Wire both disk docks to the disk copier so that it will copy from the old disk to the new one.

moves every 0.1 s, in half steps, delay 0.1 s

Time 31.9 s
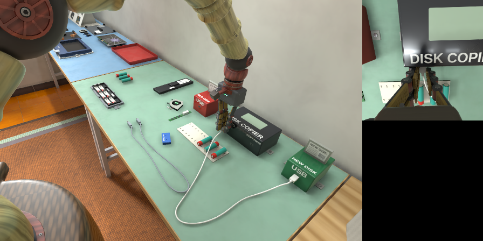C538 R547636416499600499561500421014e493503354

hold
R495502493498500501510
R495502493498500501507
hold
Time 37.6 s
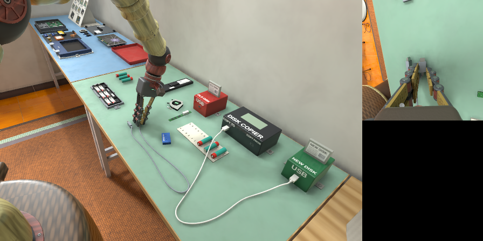C538 R463643431473594481577533554017e459505373

R499504496511500485500
R499504496510500486500
R499504496510500486500
R499504496510500486500
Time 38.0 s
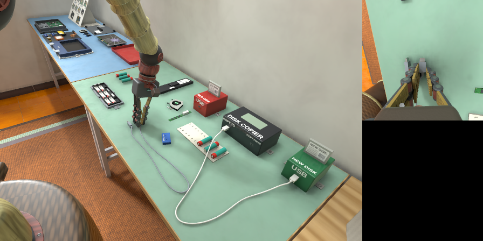C538 R463643431483598488580521557016e455499371

R499504496510500486500
R499504496508500486500
R499504496508500488500
R497506497507500489500
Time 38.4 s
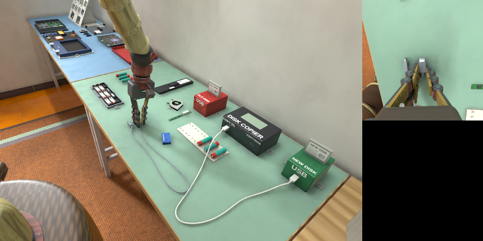C538 R463643430492600495581510557016e451496369

R497506497507500489500
R497508499507500491500
R499508498506500493500
R499508498505500496492
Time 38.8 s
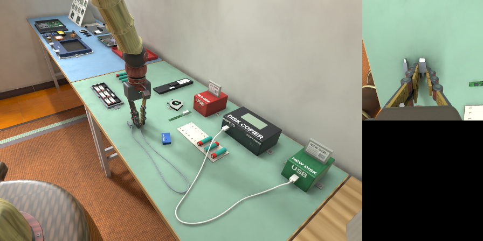C538 R462643430498600499582502557016e449494368

R499508498503500497492
R499508498504500499492
R499508498502500499500
hold
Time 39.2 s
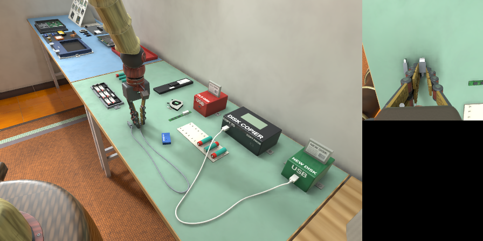C538 R462643430500600499582501557015e448493367

hold
R499506498
R499498498
R499488498
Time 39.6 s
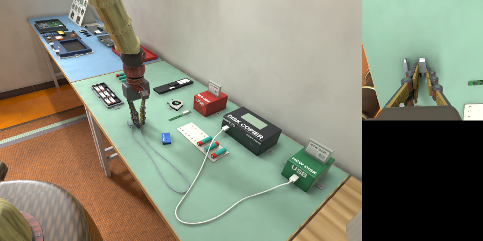C538 R462643430500600499582501557015e448493367

R499472498
R499462498
R499472498
R499490498
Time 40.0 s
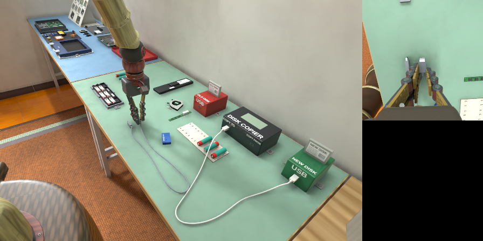C538 R462637430500600500582500557014e448489364

hold
hold
R499496496
R508470493500504500500
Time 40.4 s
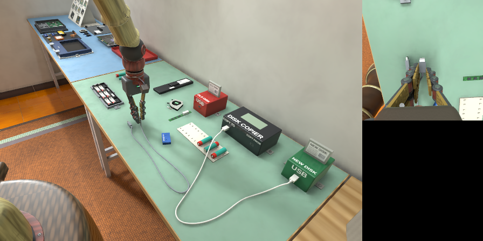C538 R462637430500600500582500557014e448489364

R519438487500508500500
R537412478502518499500
R551406466500528500500
R570414459500536500500
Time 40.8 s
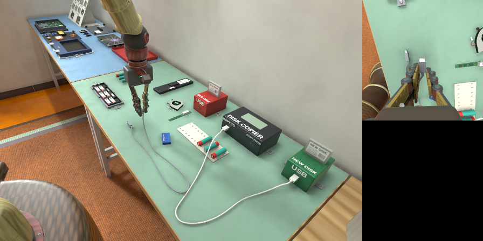C538 R469621426500600501588500547014e450478355

R582428452498540501500
R594450443500544500500
R603468438499546498500
R606484435499548498500
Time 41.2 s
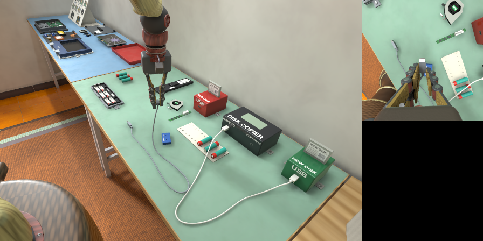C538 R489609415500600501598500518014e457471344

R607494437499548498500
R606500435499550498500
R608502434499552498500
R608502434499552498500
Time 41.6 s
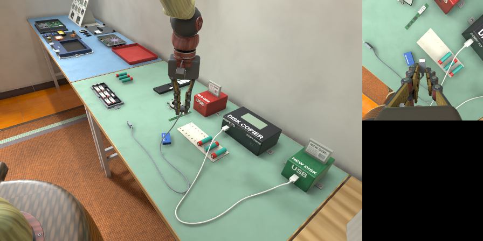C538 R511608403500600502598500482014e467470337

R608502436499550498500
R607506439499548496500
R607510439499548496500
R607524443499546496500
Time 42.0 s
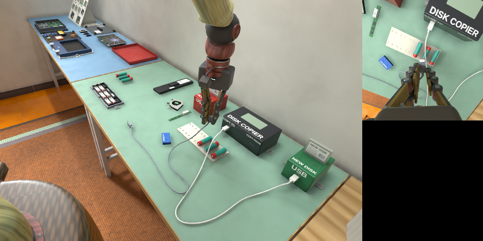C538 R534610390501600501586499449014e478473332

R603538451501542497500
R587566470501538497500
R567588490499534498500
R547596510499528496500
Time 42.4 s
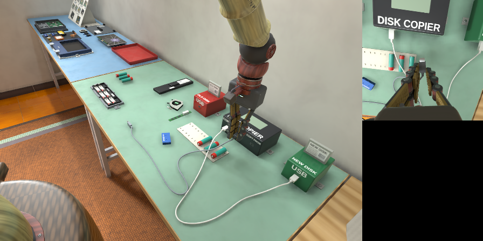C538 R552622383501600500568499427014e492484333

R537584520500520496500
R532560522
R527538522
R516518515
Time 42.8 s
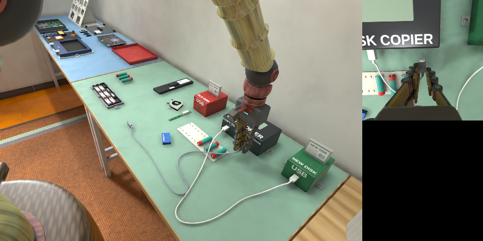C538 R560635388503600500561498421014e499496339

R505508507
hold
hold
hold
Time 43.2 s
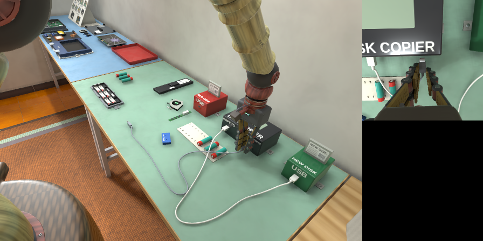C538 R561636389503600500561498421014e499497339

hold
R502500499
R506500500
R509500501
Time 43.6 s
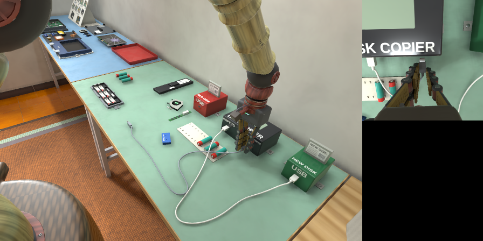C538 R561636389503600500561498421014e499497339

R508500504
R506500504
R506500504
R508500504502502499500
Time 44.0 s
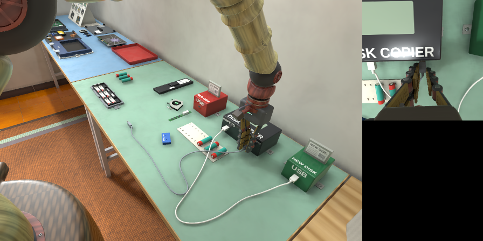C538 R563636390503600500561498421014e500498340

R508498504
R510496505
R514494508503500497500
R517494511504500494500
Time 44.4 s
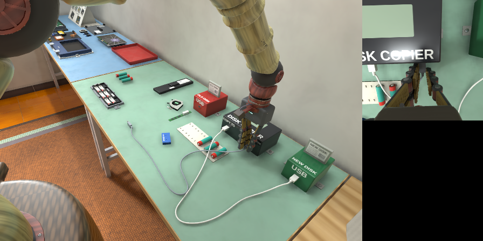C538 R564636391502600500561499421014e501500340

R518492513
R520490514504500494500
R520490514
R518490513506500493500
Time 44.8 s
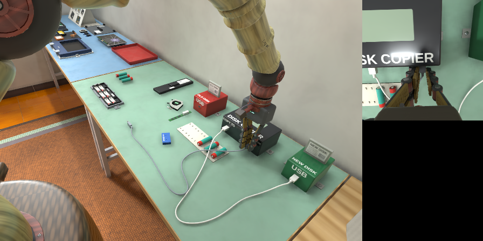C538 R565636392502600500561499421014e501500340

hold
R514492510504500494500
R508494505503500497500
R500498500499500498500
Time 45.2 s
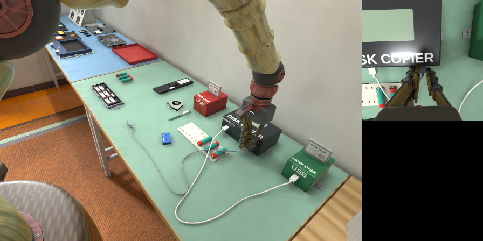C538 R565636392503600501561499421014e501500340

R494502496498500501500
R493502494
hold
hold
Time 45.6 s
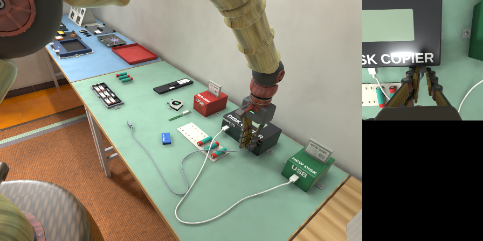C538 R565636392503600500561498421014e501500340

R497498497500500500500
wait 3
R497498497500500500510
R497498497500500500507
hold
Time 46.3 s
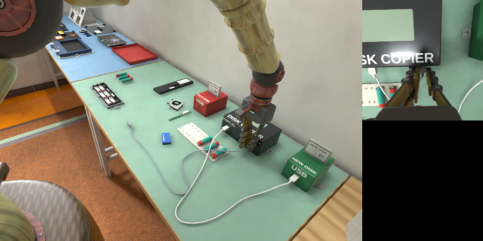C538 R565636392503600500561498421016e501500340

hold
R499502498
hold
hold
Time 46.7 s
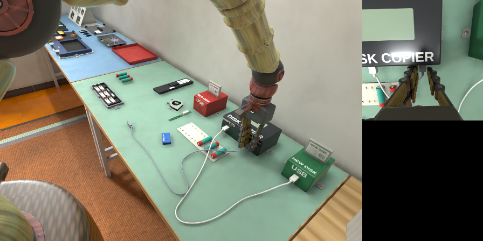C538 R565636392503600500561498421022e501500340

hold
R497498497
R493494494
R486482490501500502503
R470464483
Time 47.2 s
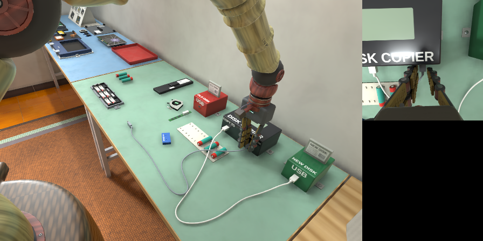C538 R564635391503600500561498421022e500498340

R449450483501494502500
R418446492503482503500
R397454509505470507500
R388468525508462510500
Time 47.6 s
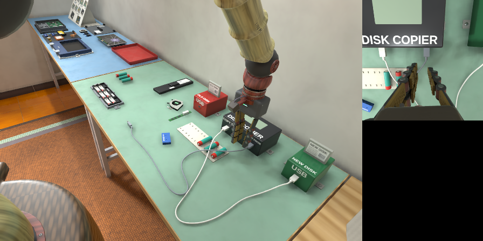C538 R551625389501600502567501426025e490485336

R385482536509456512500
R384492543507450514500
R386496549508446516500
R387500551506444517500
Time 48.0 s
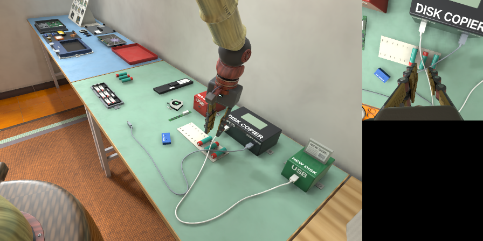C538 R528621397492599506587510452025e481480339

R386502549505444519500
R386502549503442520500
R388502548503442520500
R387500551501442519500
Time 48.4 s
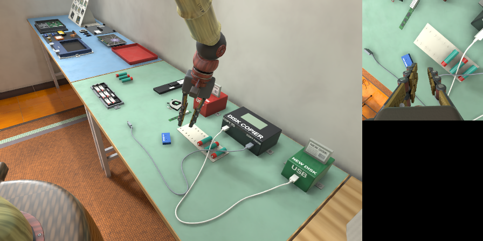C538 R504621407478597502597522490025e475482346

R386502549499444520500
R387502551498446518500
R386508549498448518500
R388514548496452517500
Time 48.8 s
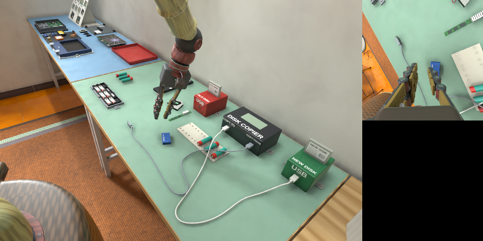C538 R481621418468594490590534527025e467488357

R396528543494458513500
R415540536495466510500
R438550523498476507500
R466552511500488504500
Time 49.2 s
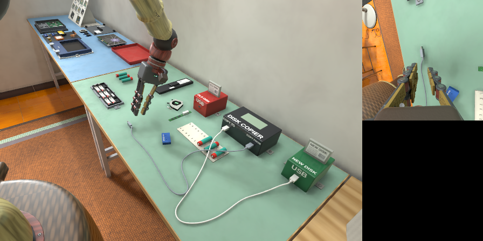C538 R462627426465590476576543549025e459499369

R486542503501496504500
R496522500
hold
hold
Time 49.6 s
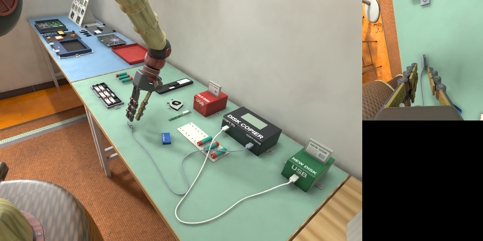C538 R459634428464590475573544552025e459503371

hold
R493516494500500500493
R490530491
R491536493
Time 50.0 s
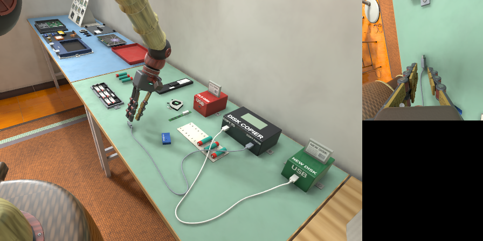C538 R458636427464590475573544552025e459504372

R497528497
R499522498
R499516498
R497510497
